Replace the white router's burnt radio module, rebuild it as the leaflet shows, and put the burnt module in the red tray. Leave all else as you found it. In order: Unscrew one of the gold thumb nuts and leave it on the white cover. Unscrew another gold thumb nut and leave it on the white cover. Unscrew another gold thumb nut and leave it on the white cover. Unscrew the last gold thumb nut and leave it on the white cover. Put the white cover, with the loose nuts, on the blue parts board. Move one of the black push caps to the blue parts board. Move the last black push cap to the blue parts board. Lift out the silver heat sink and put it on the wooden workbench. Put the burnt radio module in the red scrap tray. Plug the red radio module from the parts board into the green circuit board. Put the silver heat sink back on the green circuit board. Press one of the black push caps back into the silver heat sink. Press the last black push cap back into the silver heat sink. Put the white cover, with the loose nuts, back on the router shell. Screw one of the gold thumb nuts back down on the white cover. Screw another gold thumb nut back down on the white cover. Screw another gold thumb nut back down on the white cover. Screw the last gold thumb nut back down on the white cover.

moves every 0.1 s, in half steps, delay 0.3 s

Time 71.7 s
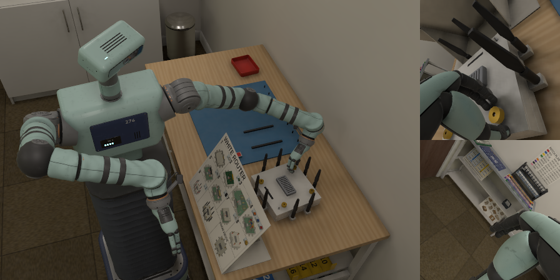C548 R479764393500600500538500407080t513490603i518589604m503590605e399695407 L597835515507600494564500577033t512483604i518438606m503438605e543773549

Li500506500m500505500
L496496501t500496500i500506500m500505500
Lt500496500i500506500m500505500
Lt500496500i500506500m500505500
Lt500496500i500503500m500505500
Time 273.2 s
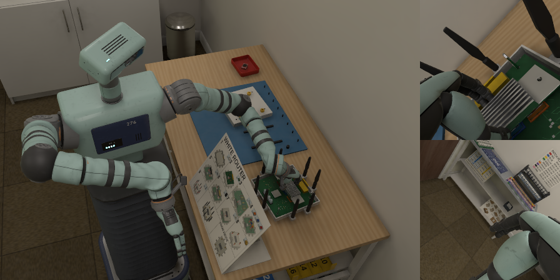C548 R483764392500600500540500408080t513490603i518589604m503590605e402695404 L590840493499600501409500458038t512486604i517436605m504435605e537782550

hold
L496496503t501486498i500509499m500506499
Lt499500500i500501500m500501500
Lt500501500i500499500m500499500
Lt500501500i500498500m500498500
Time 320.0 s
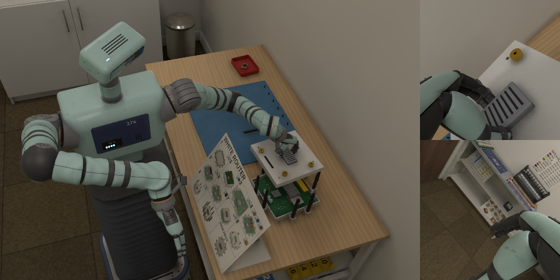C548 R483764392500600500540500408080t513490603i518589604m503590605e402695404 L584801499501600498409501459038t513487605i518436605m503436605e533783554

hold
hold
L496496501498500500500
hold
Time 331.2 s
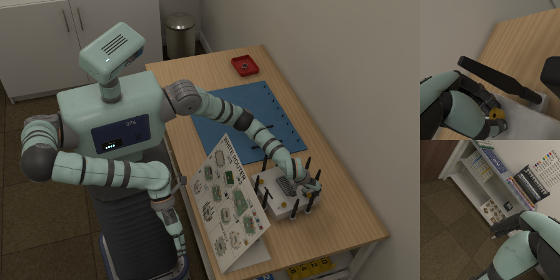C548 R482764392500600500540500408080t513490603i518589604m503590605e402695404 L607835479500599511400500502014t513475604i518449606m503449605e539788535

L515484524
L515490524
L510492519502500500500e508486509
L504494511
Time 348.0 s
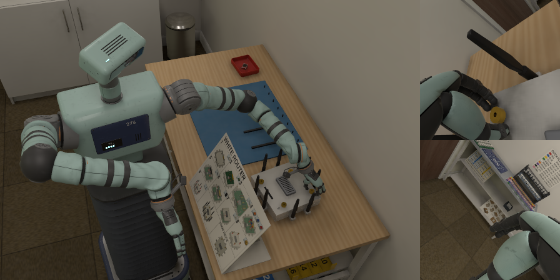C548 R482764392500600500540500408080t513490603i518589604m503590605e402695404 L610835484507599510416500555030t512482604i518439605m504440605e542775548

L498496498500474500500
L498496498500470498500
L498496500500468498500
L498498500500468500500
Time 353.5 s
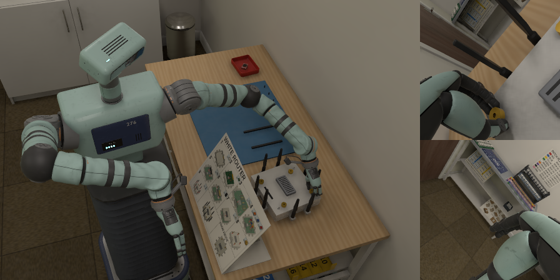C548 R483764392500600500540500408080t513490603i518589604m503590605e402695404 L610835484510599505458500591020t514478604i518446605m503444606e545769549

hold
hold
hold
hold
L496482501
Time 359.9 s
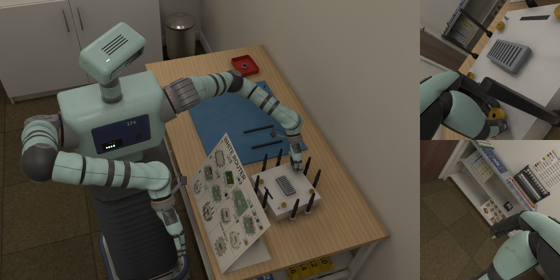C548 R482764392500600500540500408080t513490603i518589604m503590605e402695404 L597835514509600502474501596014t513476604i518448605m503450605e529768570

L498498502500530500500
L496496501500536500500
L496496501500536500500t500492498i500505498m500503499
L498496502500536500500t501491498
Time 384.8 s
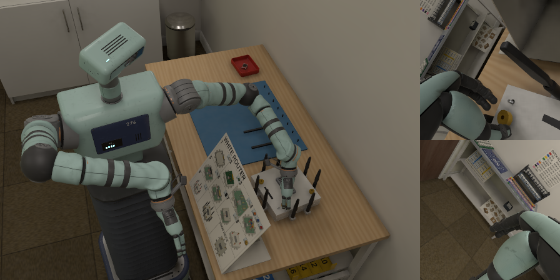C548 R482764392500600500540500408080t513490603i518589604m503590605e402695404 L580833468508600500501500600033t513484605i518438605m504438605e543770552

hold
hold
Lt499494500i500506500m500505500
hold
Lt500494500i500506500m500505500
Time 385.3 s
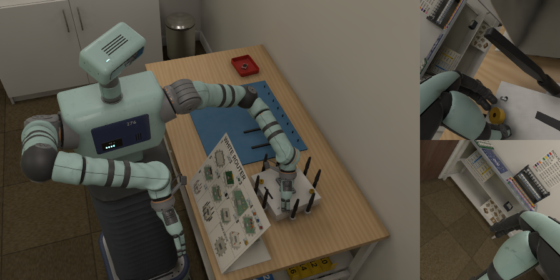C548 R482764392500600500540500408080t513490603i518589604m503590605e402695404 L580835468508600500501500600033t513484605i518438605m504438605e542772551

Lt500494500i500506500m500505500
Li500506500m500505500
Lt500495500i500506500m500505500
Lt500500499i500501500m500505500
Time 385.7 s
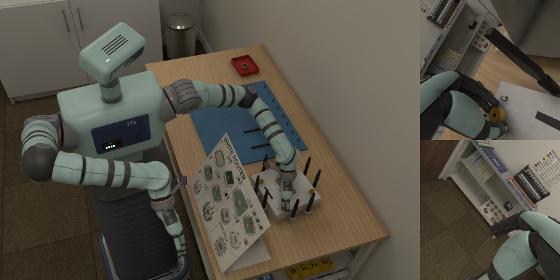C548 R482764392500600500540500408080t513490603i518589604m503590605e402695404 L580835468508600500501500600020t513477605i518445606m504444605e542772551

L498498502t500497499i500503499m500501500
Lt501492498i499505498m500501499
Lt501489498i499507498m500501499
hold
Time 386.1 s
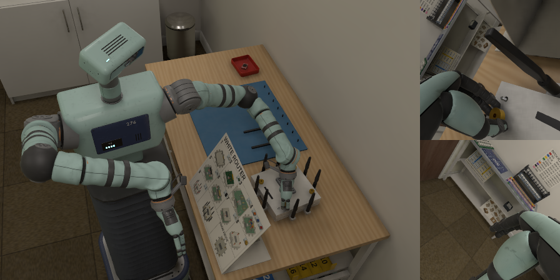C548 R482764392500600500540500408080t513490603i518589604m503590605e402695404 L580835468508600500501500600016t513476605i518448606m504448606e542772551

Lm500502499
hold
Lt500491497m500503499
Li500507498
L498492500t501490497
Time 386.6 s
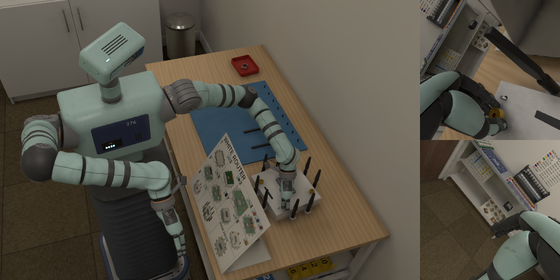C548 R482764392500600500540500408080t513490603i518589604m503590605e402695404 L580835469508600500501500600014t513474605i518448606m503447605e542772551

L496484501
L489478496
L479480488
L475486486t501490497i499507497
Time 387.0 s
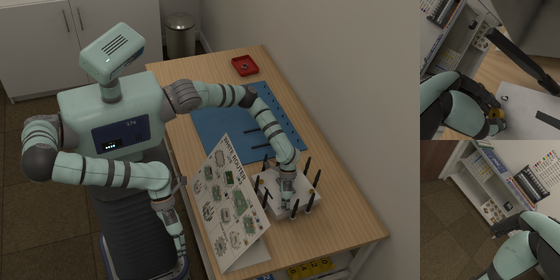C548 R483764392500600500540500408080t513490603i518589604m503590605e402695404 L580834469508600500501500600014t512474605i518449606m503447605e543771552

L475490488500502500500
L482494491
Lt501489497i499508498m500504498
hold
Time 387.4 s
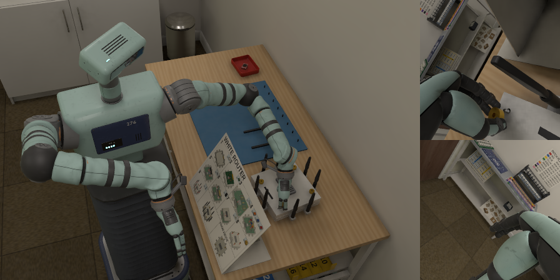C548 R482764392500600500540500408080t513490603i518589604m503590605e402695404 L576832466508600500502500600013t512474604i518449605m503447605e543769552

hold
L496502501498500500500
L496508501
L496510501
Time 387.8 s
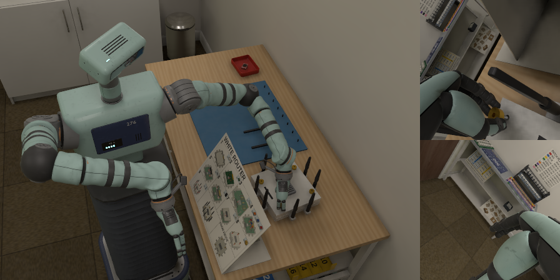C548 R483764392500600500540500408080t513490603i518589604m503590605e402695404 L575832465508600500502500600013t512474604i518449606m503448605e543769552

L496508501
L498504500
L498502500
hold
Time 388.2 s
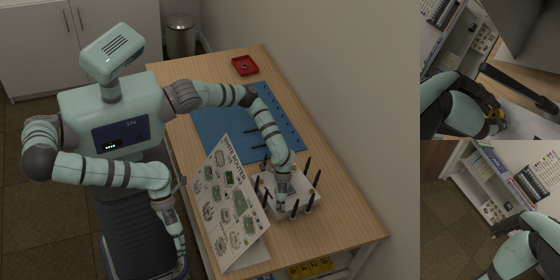C548 R482764392500600500540500408080t513490603i518589604m503590605e402695404 L575834465508600499502500600013t512474604i518449606m503448605e542771551

L498498502500500498500
hold
hold
L498498502500514500500
L498498502500530500500
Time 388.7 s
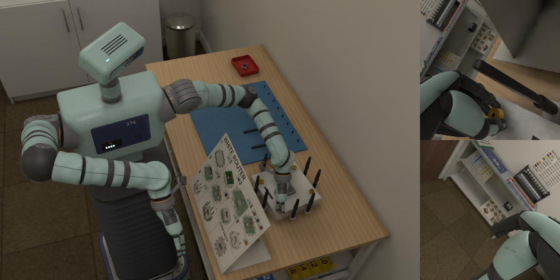C548 R482764392500600500540500408080t513490603i518589604m503590605e402695404 L575835465509600499502501600013t512474604i518449606m503448605e542772551

L498498502500536500500
L498498502500536500500
L498498502500536500500
L498498502500538500500
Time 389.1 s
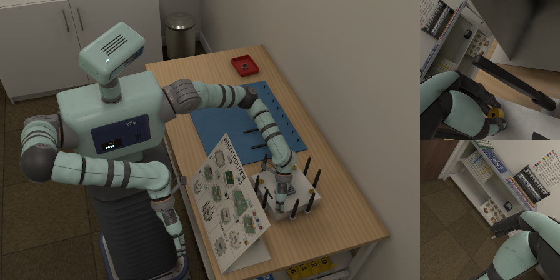C548 R482764392500600500540500408080t513490603i518589604m503590605e402695404 L575835465508600498517501599013t513474604i518449606m503448605e543772549

L498498502500538500500
L498498502500534500500
L498498502500520500500
hold
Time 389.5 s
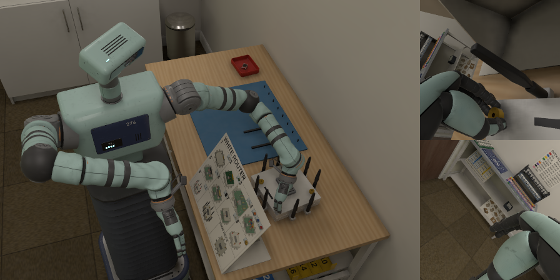C548 R482764392500600500540500408080t513490603i518589604m503590605e402695404 L575835466507600496544501590013t513474604i518449606m503448605e545774545

hold
Lt500492498i500506498m501503499
Lt500497499i500502499m500501499
Lt500501500i500499500m500499500
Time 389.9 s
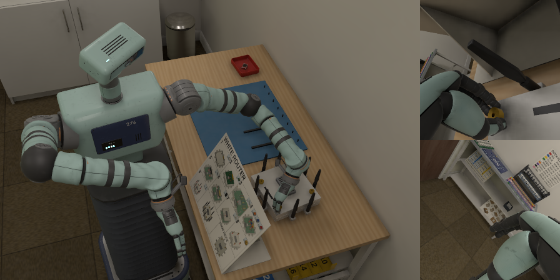C548 R482764392500600500540500408080t513490603i518589604m503590605e402695404 L575835466506600495555501584013t513474604i518449606m503448605e545774543

Lt500501500i500499500m500499500
Lt500502500i500498500m500498500
Lt500502500i500498500m500498500
Lt500506500i499493500m500494500
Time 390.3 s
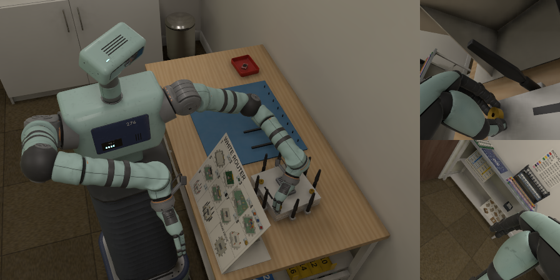C548 R482764392500600500540500408080t513490603i518589604m503590605e402695404 L575835466507600495554501584017t512475605i518447606m503446605e545774543

Li499492500m500493500
Li500494500m501496500
Li500498500
hold
hold
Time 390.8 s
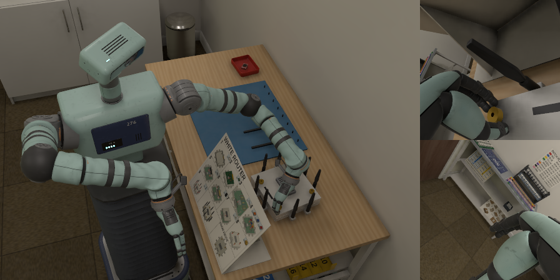C548 R482764392500600500540500408080t513490603i518589604m503590605e402695404 L575835466507600495554501584029t512481605i517439606m503439605e545774543

L496496499
L484496493
L479496486
L494496481
L514496479t501498500
L519496482500498500500t500495499
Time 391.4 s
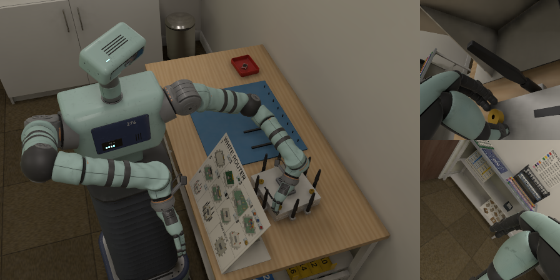C548 R483764392500600500540500408080t513490603i518589604m503590605e402695404 L573835465507600495554501584030t512482605i518439606m504439605e545775543

L516496487t499493499
L513496506t499493499
L513496526t500497500
L506494533t500501500
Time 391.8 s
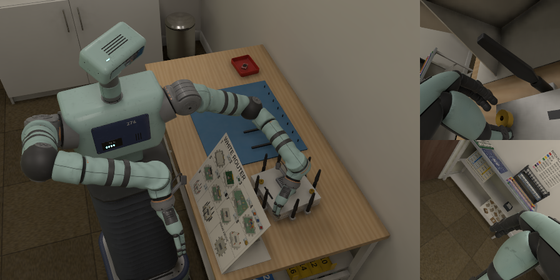C548 R483764392500600500540500408080t513490603i518589604m503590605e402695404 L576835461507600495554501584033t513485605i518439606m504439605e547775538

L493494530
L480498526
L472498524
L472496526i500504499
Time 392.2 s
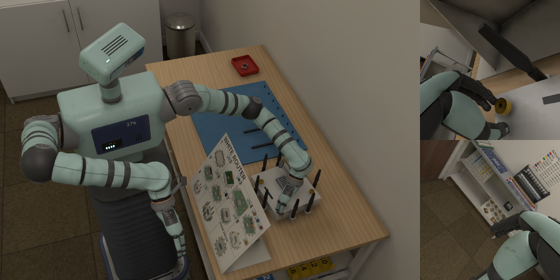C548 R482764392500600500540500408080t513490603i518589604m503590605e402695404 L578835465507600495554501584029t513481604i518439606m504439605e546774541

L479498526i500502499
L487498505m500505499
L492498477
L493498463m500504499
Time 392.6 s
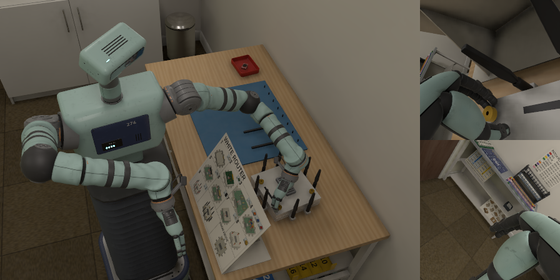C548 R482764392500600500540500408080t513490603i518589604m503590605e402695404 L573835470507600495554500584032t513482604i517440605m503436606e544773548

L497496462m500501500
L508496468m500499500
L518496476
L519494482t497496500
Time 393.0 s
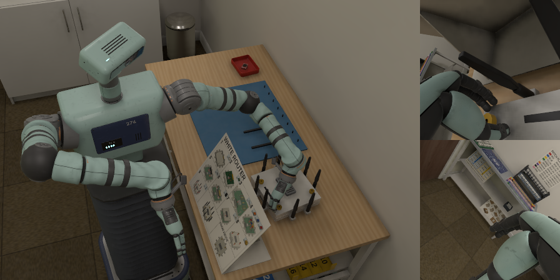C548 R483764392500600500540500408080t513490603i518589604m503590605e402695404 L572835465507600495554501584029t513482604i517440605m503441605e545774543

L516494489t497493499
L514496508t498493499
L513496526t500497500
L506496531t501500500
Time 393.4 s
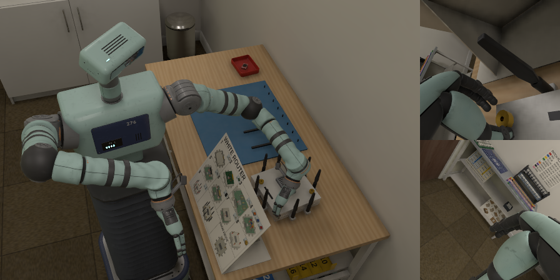C548 R483764392500600500540500408080t513490603i518589604m503590605e402695404 L576835461506600495554501584033t513485605i517440605m503440605e547775538

L493496530
L480496526t500501500
L472496524
L473496528
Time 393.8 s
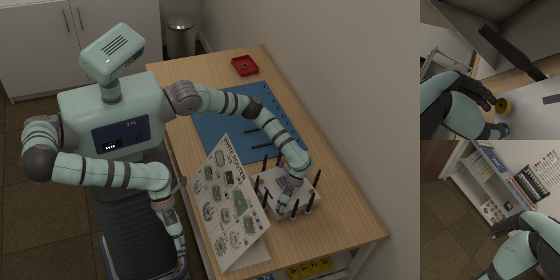C548 R482764392500600500540500408080t513490603i518589604m503590605e402695404 L578835465507600495554501584029t513481604i517440605m503440605e546774541

L479498526
L487498505m501505499
L492498477
L493498463m500504500
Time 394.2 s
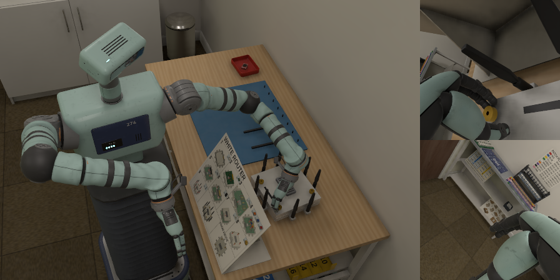C548 R482764392500600500540500408080t513490603i518589604m503590605e402695404 L573835470507600495554500584031t513481604i517440605m503435606e544773548

L497496462m500500501
L508496468
L518494476m500499500
L519494482
